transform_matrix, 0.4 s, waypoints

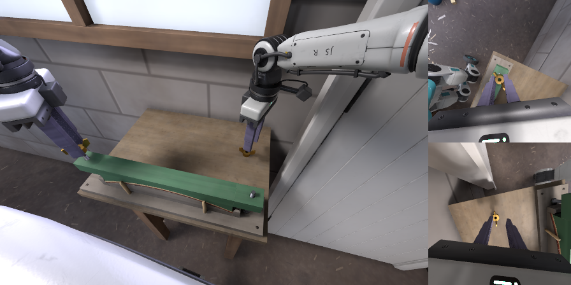R 516 28 81, -1 0 -100, -96 27 1, 37. L 294 425 156, 0 0 -100, 79 61 0, 23. Base. Head 18 48. Camera 145 25 472, 63 21 -74, 32 -95 0
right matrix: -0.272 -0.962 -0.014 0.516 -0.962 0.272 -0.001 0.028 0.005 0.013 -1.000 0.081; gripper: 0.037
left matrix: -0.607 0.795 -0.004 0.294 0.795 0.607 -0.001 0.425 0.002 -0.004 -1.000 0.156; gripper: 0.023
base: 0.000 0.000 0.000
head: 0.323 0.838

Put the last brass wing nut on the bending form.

right matrix: -0.384 -0.923 -0.002 0.531 -0.923 0.384 0.003 0.035 -0.002 0.003 -1.000 0.071
left matrix: -0.605 0.796 -0.005 0.294 0.796 0.605 0.000 0.425 0.003 -0.004 -1.000 0.156; gripper: 0.000
head: 0.322 0.836
